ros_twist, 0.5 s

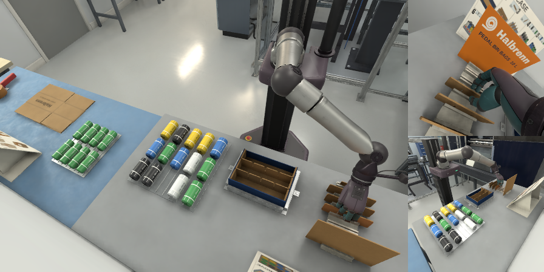R 610 347 57, 0 0 -100, 99 -11 0, 16, tips 15 31 124, 24 63 125, 7 62 126, -10 41 66, -22 39 60. Base. Camera 1073 85 955, -55 -31 -78, -37 92 -11

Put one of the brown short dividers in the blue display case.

twist: {linear: {x: 0.000, y: 0.000, z: 0.000}, angular: {x: 0.00, y: 0.00, z: 0.00}}
gripper: {position: 0.001}
thumb: {thumb_x: 0.000, thumb_y: 0.013, thumb_z: 0.000}
index: {index_x: 0.000, index_y: -0.015, index_z: 0.000}
middle: {middle_x: 0.000, middle_y: -0.020, middle_z: -0.002}
ring: {ring_x: 0.000, ring_y: 0.000, ring_z: 0.000}
little: {little_x: 0.000, little_y: 0.000, little_z: 0.000}
cmd_vel: {linear: {x: 0.000, y: 0.000}, angular: {z: 0.000}}
